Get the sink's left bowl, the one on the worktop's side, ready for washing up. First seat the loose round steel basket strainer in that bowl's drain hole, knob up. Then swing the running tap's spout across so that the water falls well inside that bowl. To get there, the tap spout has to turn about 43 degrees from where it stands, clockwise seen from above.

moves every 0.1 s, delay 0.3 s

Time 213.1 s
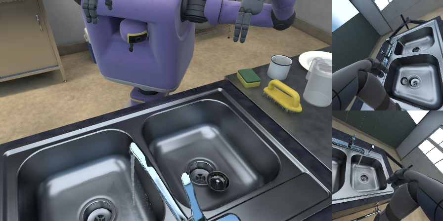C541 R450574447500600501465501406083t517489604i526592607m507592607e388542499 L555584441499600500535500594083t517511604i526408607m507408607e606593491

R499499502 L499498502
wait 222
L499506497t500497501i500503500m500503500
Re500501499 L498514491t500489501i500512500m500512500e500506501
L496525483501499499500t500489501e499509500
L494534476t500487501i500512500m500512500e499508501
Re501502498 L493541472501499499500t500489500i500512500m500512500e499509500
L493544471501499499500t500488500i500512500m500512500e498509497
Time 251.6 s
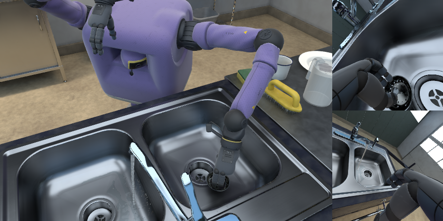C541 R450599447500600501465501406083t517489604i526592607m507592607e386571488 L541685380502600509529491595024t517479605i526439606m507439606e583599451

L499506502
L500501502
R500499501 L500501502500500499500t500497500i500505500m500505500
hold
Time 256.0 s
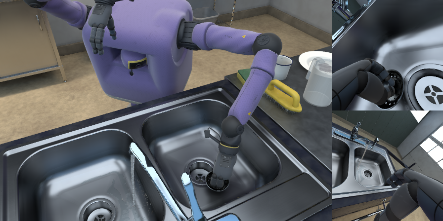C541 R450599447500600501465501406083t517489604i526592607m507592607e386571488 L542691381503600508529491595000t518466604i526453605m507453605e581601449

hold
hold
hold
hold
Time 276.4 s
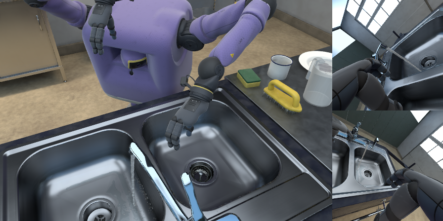C541 R450599447500600501465501406083t517489604i526592607m507592607e386570488 L508630376494597475560524577060t517498606i526422607m507422607e571571457

L465480471494507500500
L465494471495506500500
L468506474496505500500
L478519482497503500500
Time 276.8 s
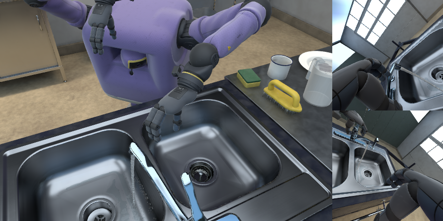C541 R450598447500600501465501406083t517489604i526592607m507592607e386570488 L497614365491594467569530566060t517498606i526422607m507422607e565574450

L488527491
L495525498
L499518501
L500509502
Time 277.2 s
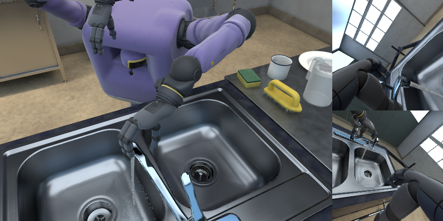C541 R450599447500600501465501406083t517489604i526592607m507592607e386570488 L484616353489592463574533559060t517498606i526422607m507422607e553579440

hold
hold
L499498502
hold
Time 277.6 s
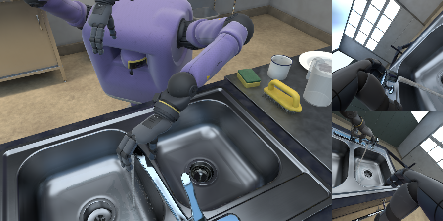C541 R450598447500600501465501406083t517489604i526592607m507592607e386570488 L483625352489592462574533559060t517498606i526422607m507422607e552581438

hold
hold
hold
hold
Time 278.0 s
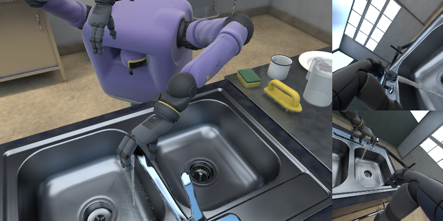C541 R450598447500600501465501406083t517489604i526592607m507592607e386570488 L483625352488592462574533559060t517498606i526422607m507422607e551581438

hold
hold
hold
hold
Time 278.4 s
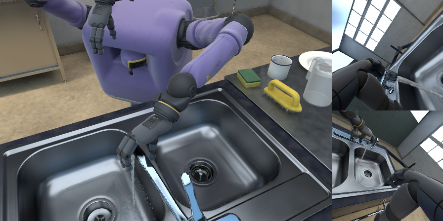C541 R450599447500600501465501406083t517489604i526592607m507592607e386570488 L483625352488592462574533559060t517498606i526422607m507422607e551581438

hold
hold
hold
hold
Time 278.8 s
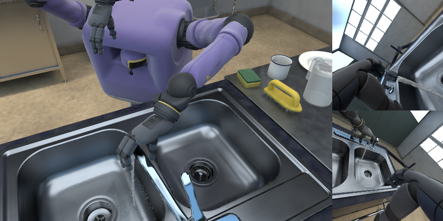C541 R450599447500600501465501406083t517489604i526592607m507592607e386570488 L483625352488592462574533559060t517498606i526422607m507422607e551581438

hold
hold
hold
hold
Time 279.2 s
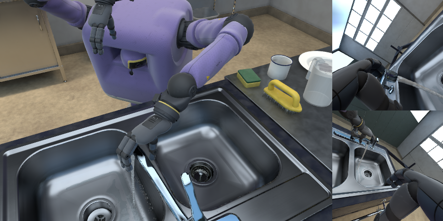C541 R450599447500600501465501406083t517489604i526592607m507592607e386570488 L483625352488592462574533559060t517498606i526422607m507422607e551581438

hold
hold
hold
hold
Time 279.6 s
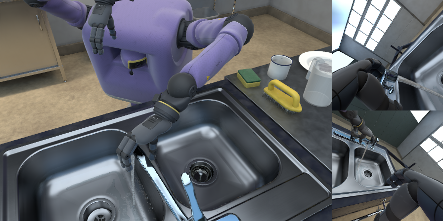C541 R450599447500600501465501406083t517489604i526592607m507592607e386570488 L483625352488592462574533559060t517498606i526422607m507422607e551581438

hold
hold
hold
hold
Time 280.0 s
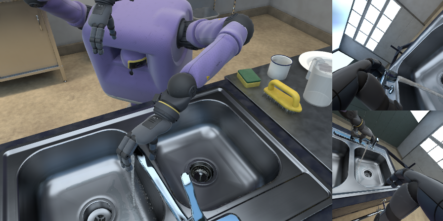C541 R450599447500600501465501406083t517489604i526592607m507592607e386570488 L483625352488592462574533559060t517498606i526422607m507422607e551581438

hold
hold
hold
hold
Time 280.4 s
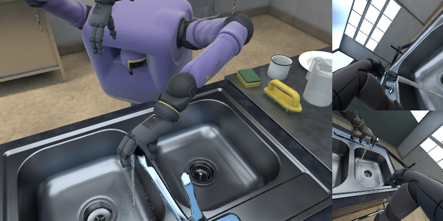C541 R450599447500600501465501406083t517489604i526592607m507592607e386570488 L483625352488592462574533559060t517498606i526422607m507422607e551581438

hold
hold
hold
hold
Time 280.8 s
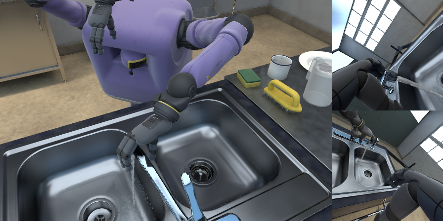C541 R450599447500600501465501406083t517489604i526592607m507592607e386570488 L483625352488592462574533559060t517498606i526422607m507422607e551581438

hold
hold
hold
hold
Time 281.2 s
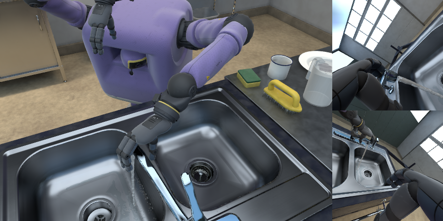C541 R450599447500600501465501406083t517489604i526592607m507592607e386570488 L483625352488592462574533559060t517498606i526422607m507422607e551581438

hold
hold
hold
hold
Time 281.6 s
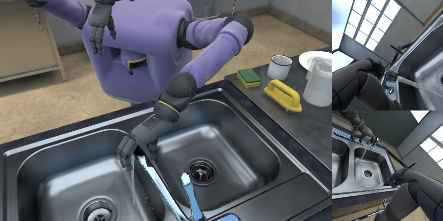C541 R450599447500600501465501406083t517489604i526592607m507592607e386570488 L483625352488592462574533559060t517498606i526422607m507422607e551581438

hold
hold
L511499512499504500500
L525500522500508500500
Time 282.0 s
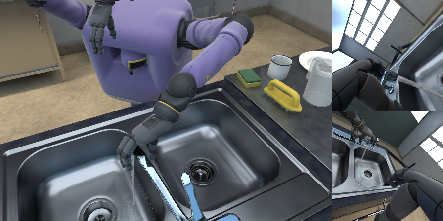C541 R450599447500600501465501406083t517489604i526592607m507592607e386570488 L483625352488592462574533559060t517498606i526422607m507422607e551581438

L542500527500513500500
L552500527501519500500
L558500522501521500500
L557500516501520500500i500501500m500501500
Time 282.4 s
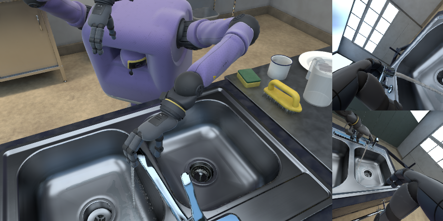C541 R450599447500600501465501406083t517489604i526592607m507592607e386570488 L488625356486592463577534555061t517498606i526422607m507422607e559584440

L544499509500516500500
L529499504500511500500
L515499502501506500500m500502500
hold
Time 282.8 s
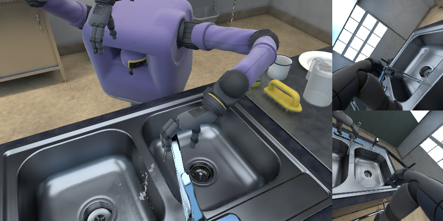C541 R450598447500600501465501406083t517489604i526592607m507592607e386570488 L510625366476592468589534531061t517498606i526421607m507421607e578599447

hold
hold
Lm500502500
hold
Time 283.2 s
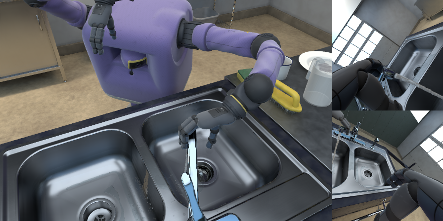C541 R450599447500600501465501406083t517489604i526592607m507592607e386570488 L518625366472592471592534521061t517498606i526421607m507421607e580602448

hold
L499499501
Lm500502500
hold
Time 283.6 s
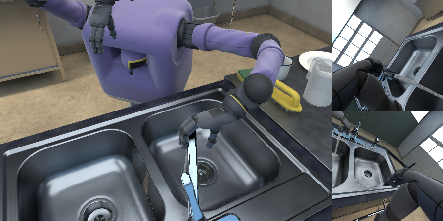C541 R450599447500600501465501406083t517489604i526592607m507592607e386570488 L518625366473592471592534521061t517498606i526422607m507422607e580601447

hold
hold
L499491502t500506500i500494500m500496500
L497482503t500513499i500486500m500486500
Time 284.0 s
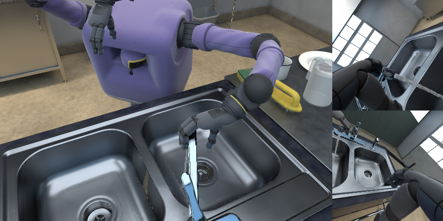C541 R450599447500600501465501406083t517489604i526592607m507592607e386570488 L518626366473592471592534521060t517498606i526422607m507422607e580601447

L494469504m500484500
L492461508500499499500m500490500
L493459520t500503499
L495463532
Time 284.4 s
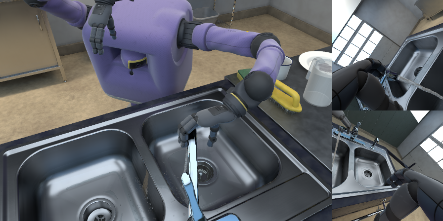C541 R450599447500600501465501406083t517489604i526592607m507592607e386570488 L518622366473592471592534521070t517503606i526417607m507417607e579600447

L499470539
L500477540
L499485532
L499490522
